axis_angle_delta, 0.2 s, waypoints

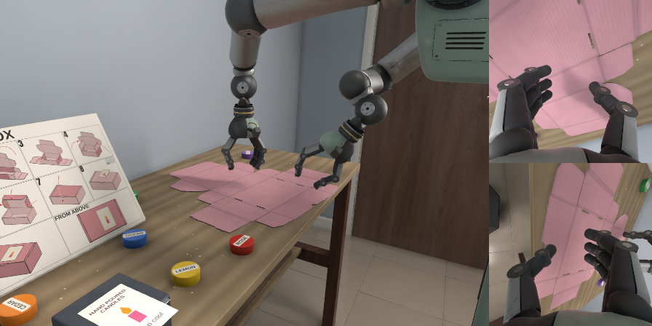R 370 44 99, 54 24 -81, 73 34 59, 45, tips 0 -32 145, 23 30 146, 0 30 146, -23 30 146. L 590 59 93, -1 -1 -100, 50 87 -1, 60, tips 0 40 145, 23 -38 147, 0 -38 147, -23 -38 147. Base. Camera -56 865 423, 59 -75 -30, -78 -63 2

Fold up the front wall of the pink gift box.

right position: -0.2 0.6 -1.3; rotation: -0.92 0.25 0.31 0.1; gripper: 4.5; thumb: 0.0 0.0 0.0; index: 0.0 0.0 0.0; middle: 0.0 0.0 0.0; ring: 0.0 0.0 0.0
left position: -0.1 0.1 -1.4; gripper: 6.0; thumb: 0.0 0.0 0.0; index: 0.0 0.0 0.0; middle: 0.0 0.0 0.0; ring: 0.0 0.0 0.0
base: 0.0 0.0 0.0
